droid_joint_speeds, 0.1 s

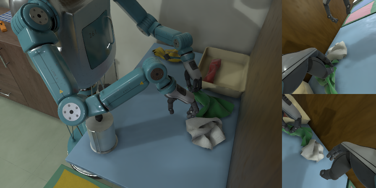R joints 42 25 -34 102 27 -84 25, 544 -166 973, 0 -1 -100, 98 21 0, 47, tips 15 16 124, 21 78 125, 4 78 125. L joints 40 17 -42 86 34 -60 4, 548 54 897, 6 -8 -99, -80 59 -10, 0, tips 17 -44 122, 21 -57 125, 4 -54 123. Torso joints 369. Base. Camera 602 -713 1582, -26 67 -70, 93 37 0

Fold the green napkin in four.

[0.01, 0.00, 0.00, 0.00, 0.00, -0.01, 0.00, 0.51, 0.000, 0.000, 0.000, 0.000, 0.000, 0.000, 0.000, 0.000, 0.000, 0.05, 0.24, 0.12, 0.58, 0.11, -0.24, 0.44, 1.00, 0.000, 0.000, 0.000, 0.000, 0.000, 0.000, 0.000, 0.000, 0.000, -0.002, 0.000, 0.000, 0.00]
